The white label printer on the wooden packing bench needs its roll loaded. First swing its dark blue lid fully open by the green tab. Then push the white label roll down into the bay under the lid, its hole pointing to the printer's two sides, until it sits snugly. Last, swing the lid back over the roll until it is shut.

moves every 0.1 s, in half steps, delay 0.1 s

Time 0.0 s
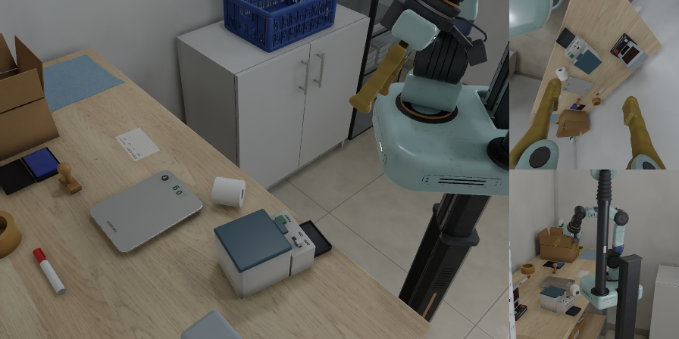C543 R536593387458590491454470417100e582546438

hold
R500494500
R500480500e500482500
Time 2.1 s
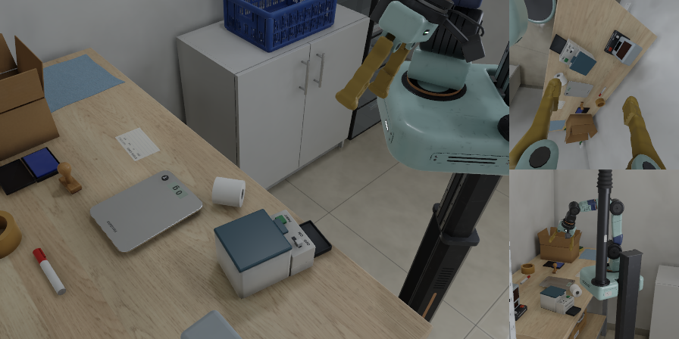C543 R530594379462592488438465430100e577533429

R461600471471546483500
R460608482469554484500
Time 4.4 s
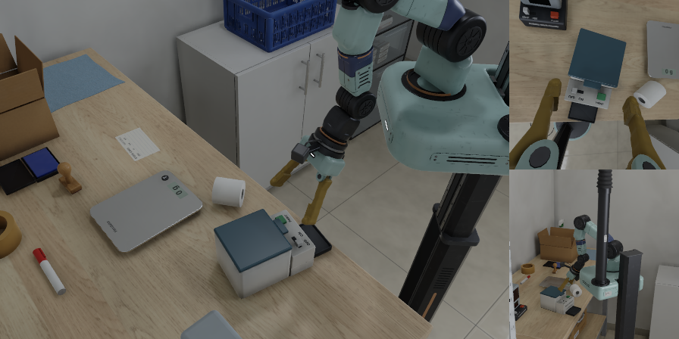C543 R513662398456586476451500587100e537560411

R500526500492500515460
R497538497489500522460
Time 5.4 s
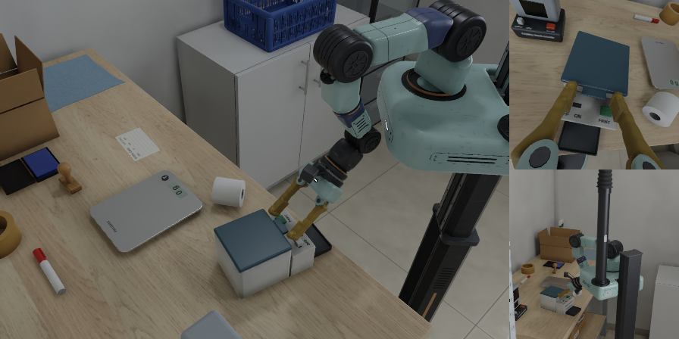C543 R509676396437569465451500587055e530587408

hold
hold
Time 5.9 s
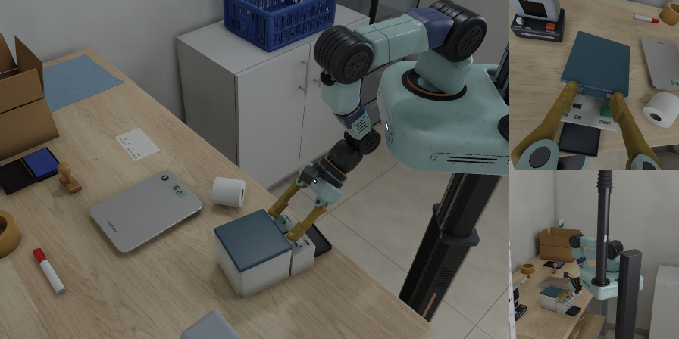C543 R509676396437569465451500587055e530587408

hold
hold
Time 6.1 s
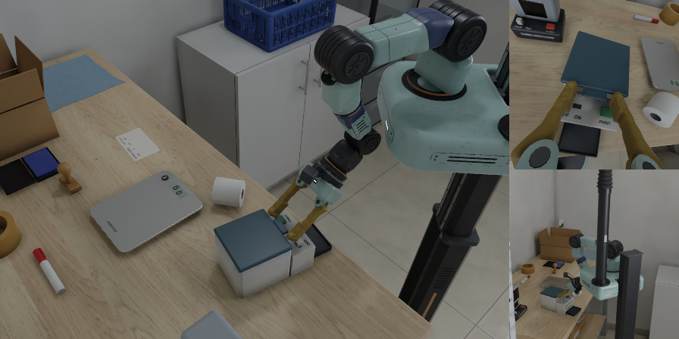C543 R509676396437569465452500587050e530587408

hold
hold
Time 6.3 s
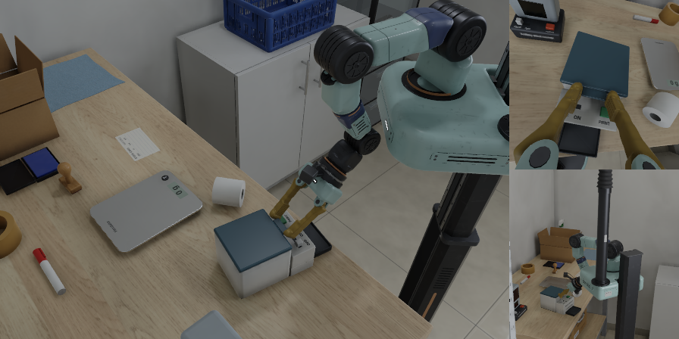C543 R509676396437569465452500587039e530587408

R498496499
R498488499
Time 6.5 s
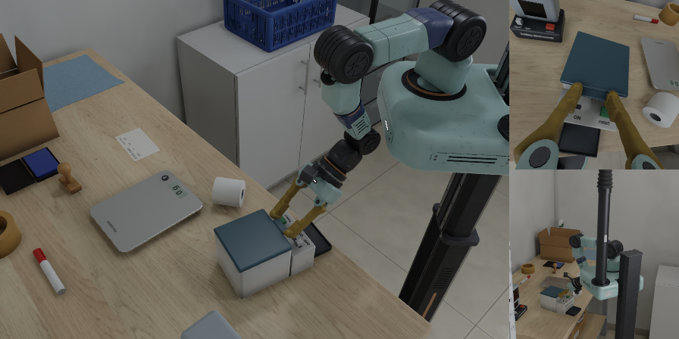C543 R509675396437570465452500587039e530587408

R495478497
R492468494
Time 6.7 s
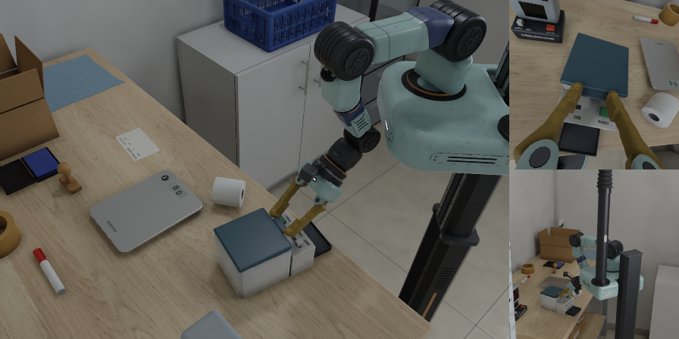C543 R509673395437570465451500587039e530584408

R485456492
R478446487
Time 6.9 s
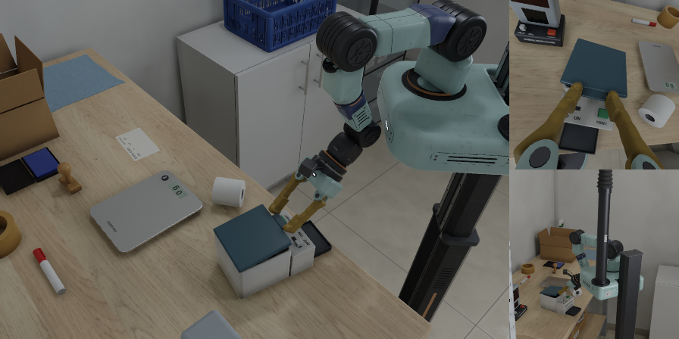C543 R508668395438570465451500587039e530579408

R469440484
R461438478
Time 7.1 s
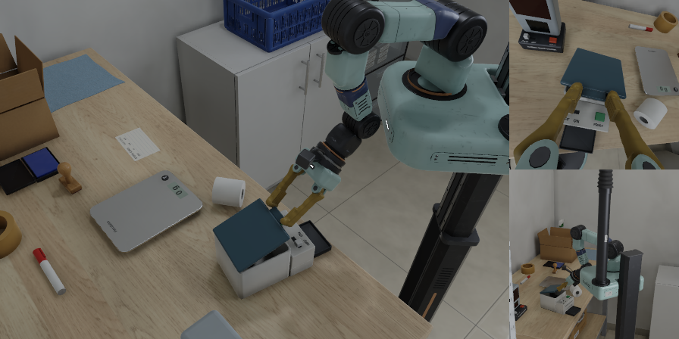C543 R506662394438570465451500587040e532571409

R451440474
R444444470
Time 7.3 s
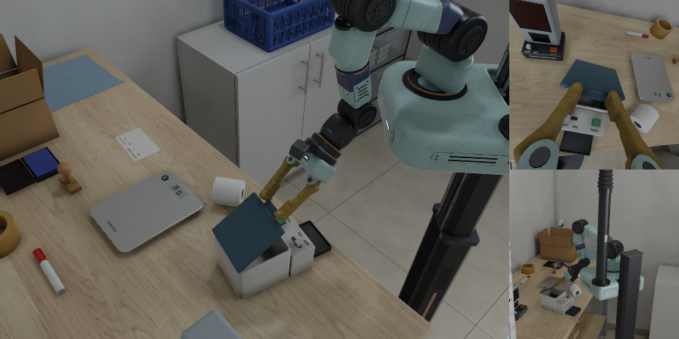C543 R501655391437570465451500587040e535563410

R437454465
R432462463
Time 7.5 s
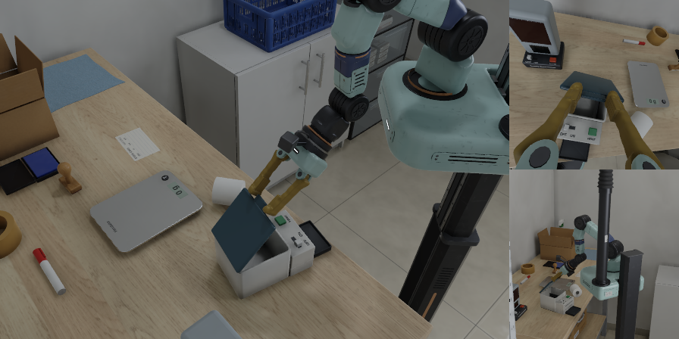C543 R495649388437570465451500587040e538558411

R431472461
R431482461499500502500
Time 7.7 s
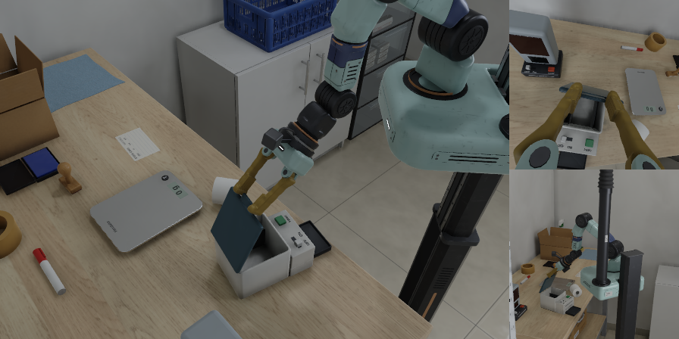C543 R488646384437570465451500587040e539557411

R434492464
R441500466
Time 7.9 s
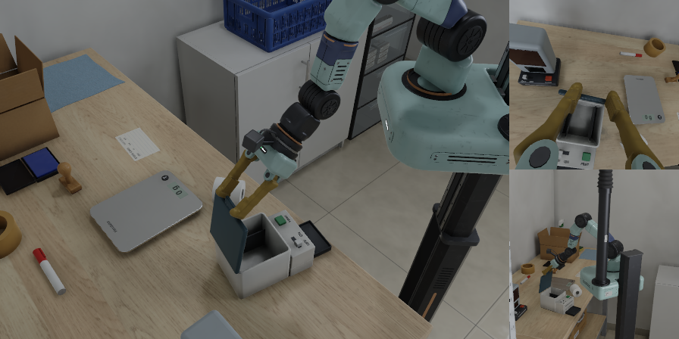C543 R481645380437570465451500587040e538558411

R451504472
R459508478
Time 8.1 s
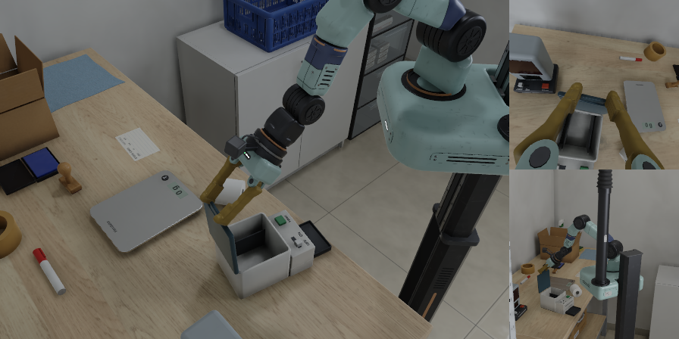C543 R475645377437570465451500587040e537561410

R469508484
R478506489499500502500
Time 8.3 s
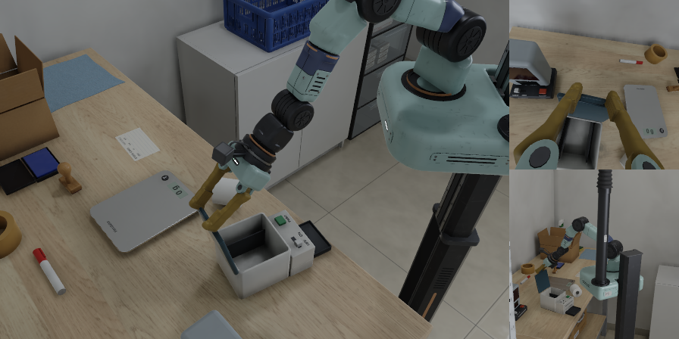C543 R472647375437569465451500587039e535564409

R488504493
R493502496499500502516
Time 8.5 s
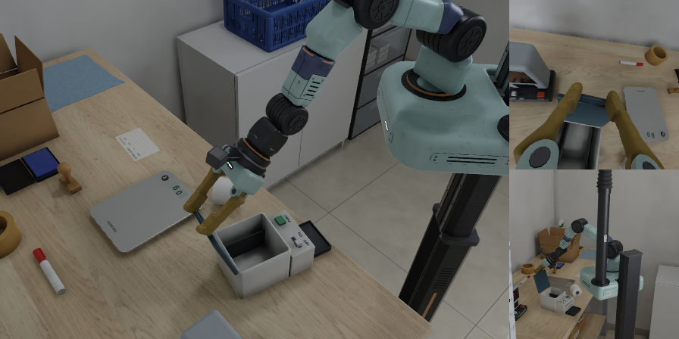C543 R470647374437569465451500587039e535566409

hold
hold
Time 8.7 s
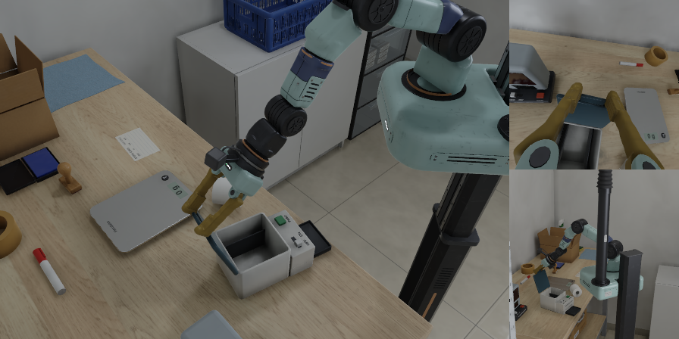C543 R470647374436568465451500587039e535566409

hold
hold
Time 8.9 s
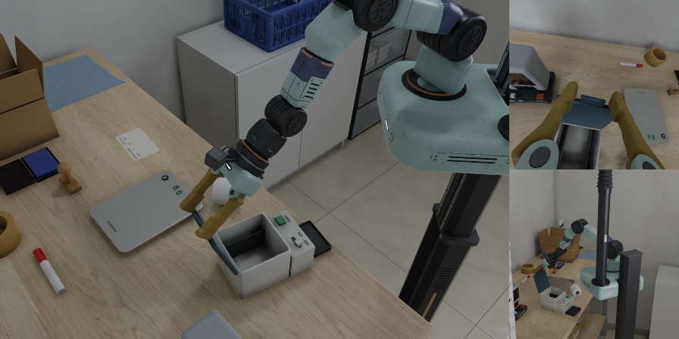C543 R470647374436568464451500587055e535566409

hold
hold
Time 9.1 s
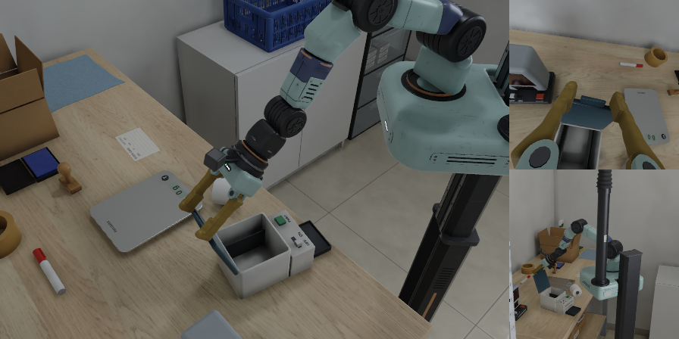C543 R470647374436568464451500587055e535566409

hold
hold
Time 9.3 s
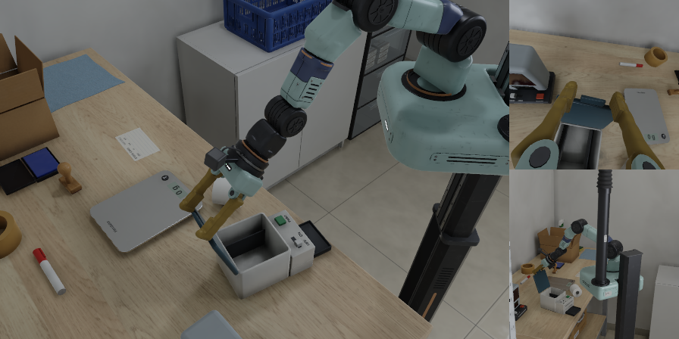C543 R470647374436568464451500587055e535566409

hold
R502484501
R506466507
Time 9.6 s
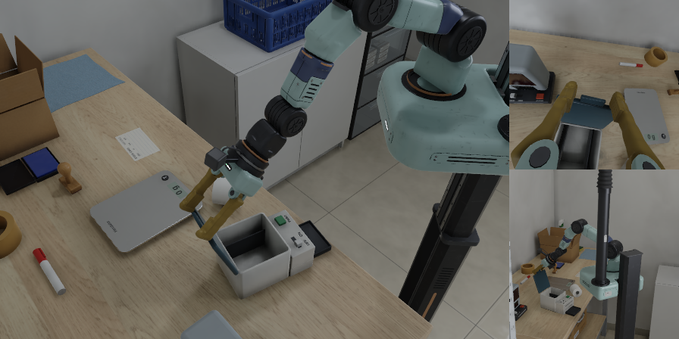C543 R470647374436568464451500587055e535565409

R518460522499496498500
R530468544501490498540
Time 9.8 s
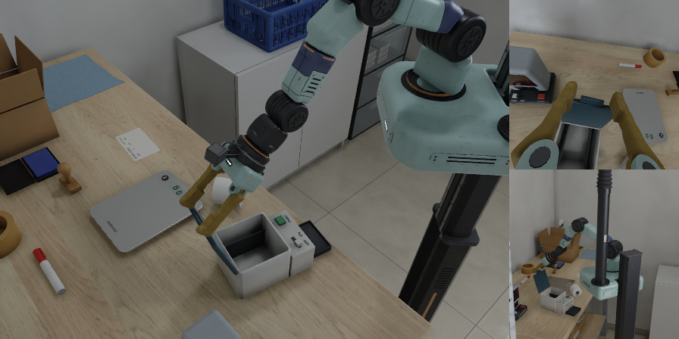C543 R471643375436568464451500587055e537560411

R531490568503484497540
R527512586505478495540
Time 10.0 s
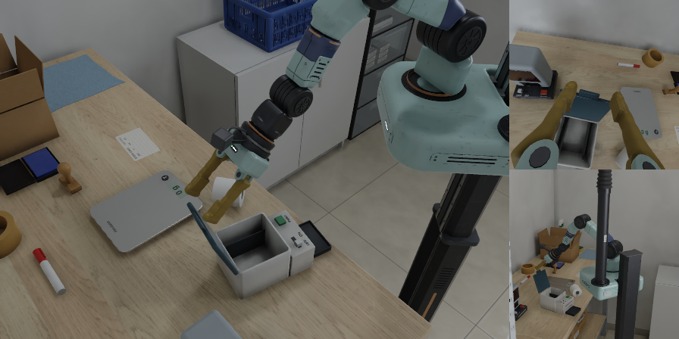C543 R475639380439569462447500585055e537556416

R523528591504476493540
R521538592506478492540
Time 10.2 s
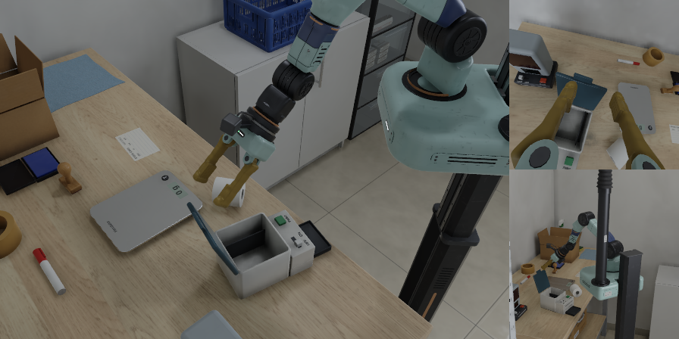C543 R477641390443571458440499580056e536556423

R518544590506478492540
R516544589506478492500
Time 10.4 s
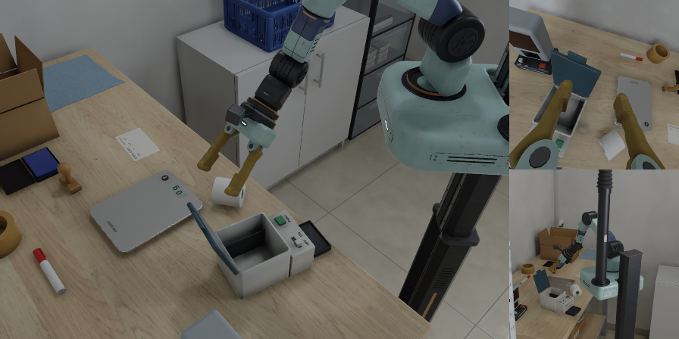C543 R479646400449573455433500575093e533559430

R513546588507478494500
R511546588507478494500
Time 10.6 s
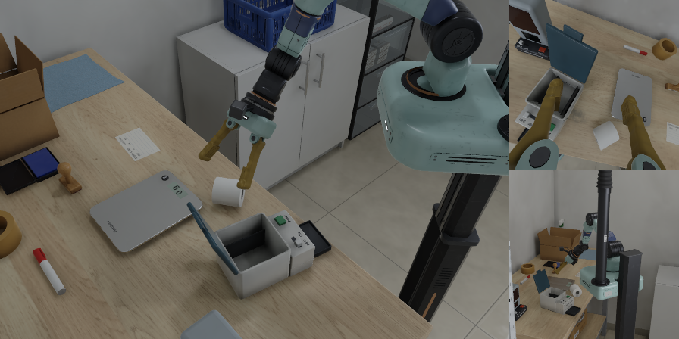C543 R481650409455575452427500569095e531562438

R510548591507476494500
R508550589509478495500
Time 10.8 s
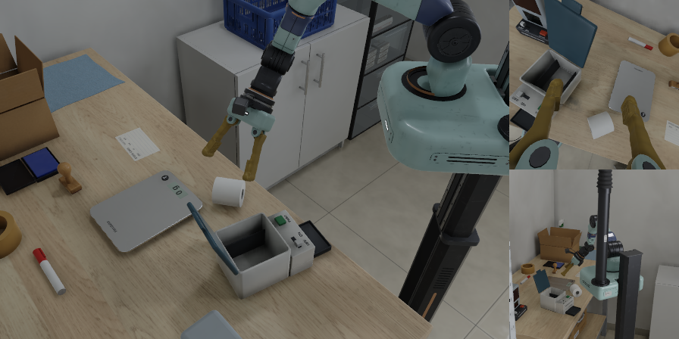C543 R482655419461577450421500562096e530568445

R507552587509478495500
R506554583509478495500
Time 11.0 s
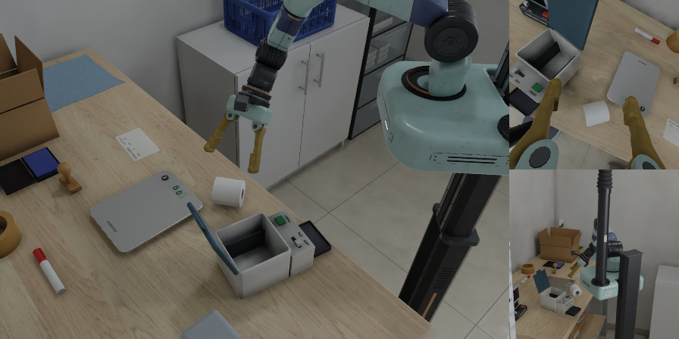C543 R483661428466579448416500555100e530574451

R504556569507480496500
R500556552508484498500
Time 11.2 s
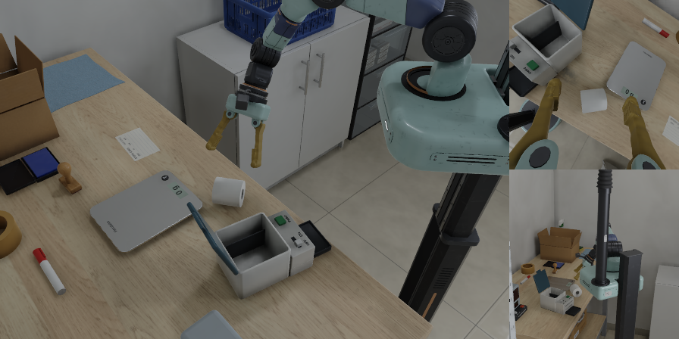C543 R484667437472581448412500547100e530582455

R497548528508488498500
R496536507506492498500
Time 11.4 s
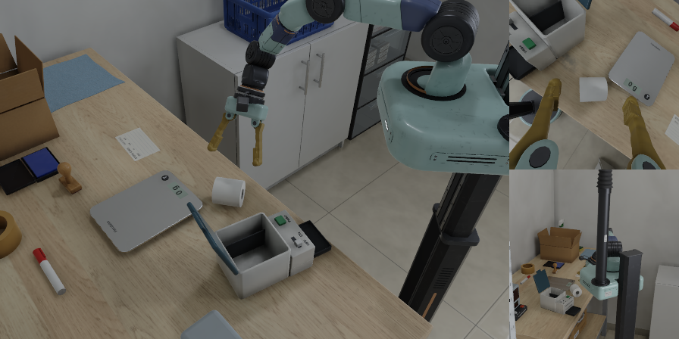C543 R484673442476582448409500542100e530590456

R498520499
R499506498502498499500
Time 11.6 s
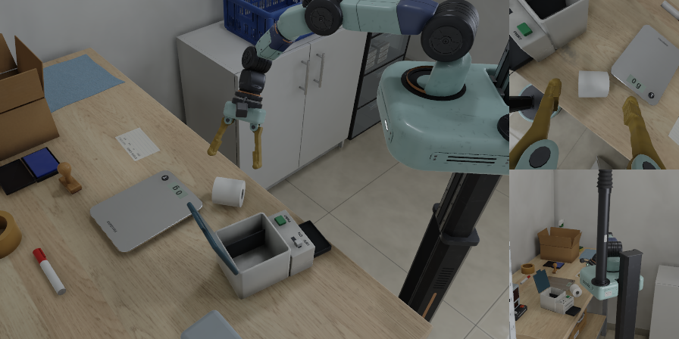C543 R483676442478583448408500540100e530593456

hold
hold
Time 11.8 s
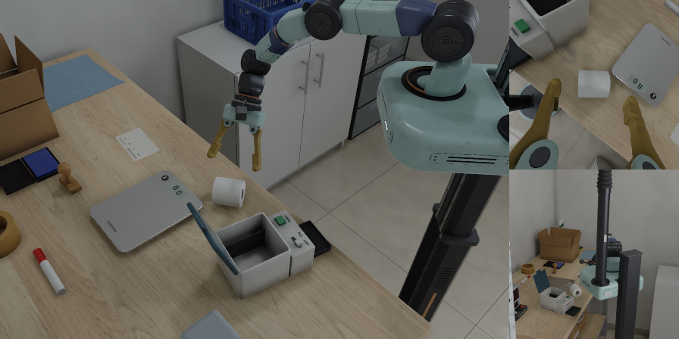C543 R483676442479583449408500539100e530593456

R491512484
R485526467
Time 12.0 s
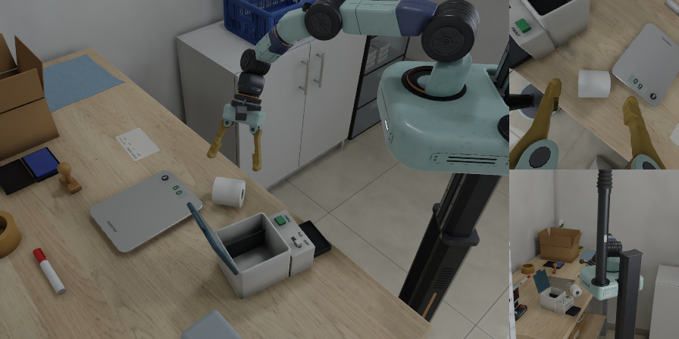C543 R483677442478583449408500539100e530594455

R485534461
R486536462501498502500
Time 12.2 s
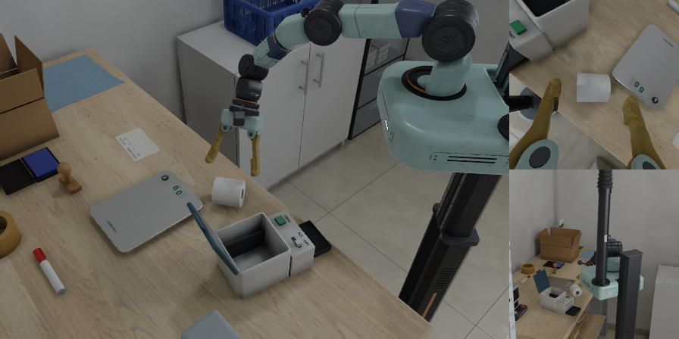C543 R481680438479583449408501539100e529598452

R489530474
R494520487
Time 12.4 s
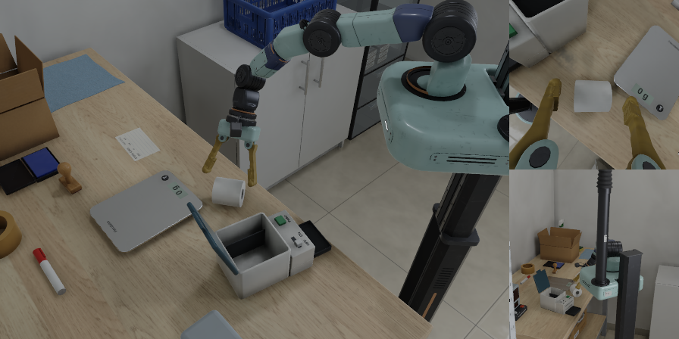C543 R480684434479583449408500538100e529603450

R499510496
hold
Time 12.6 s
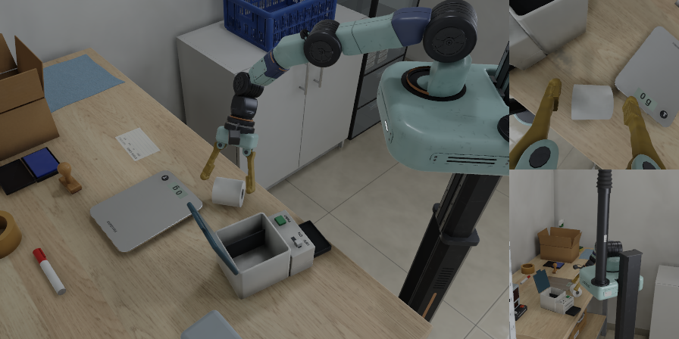C543 R480686433479583449408500538100e530605449

hold
R498500501500500500460
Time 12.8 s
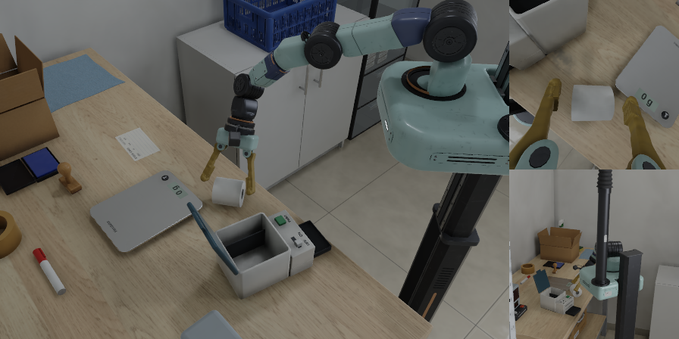C543 R480686433478583449408500538100e530605449

R498500501500500500460
R500500500500500500460
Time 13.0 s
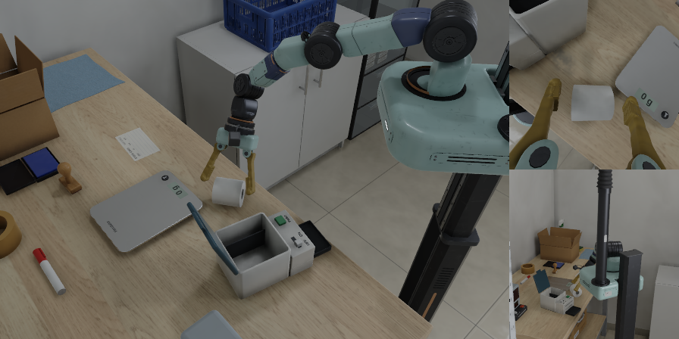C543 R479686433478583449408500538100e530605449

hold
R500500500500500500462
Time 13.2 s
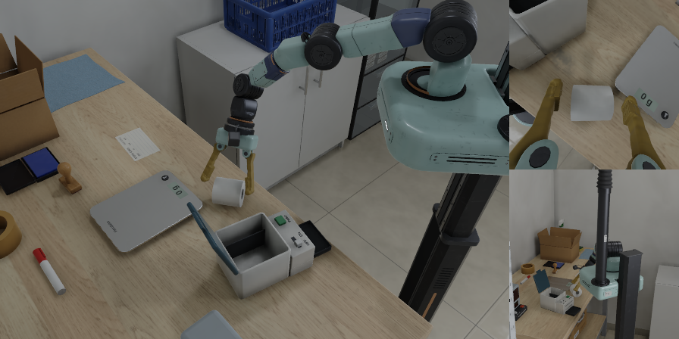C543 R480686433478583449408500538076e530605449

hold
R500500500
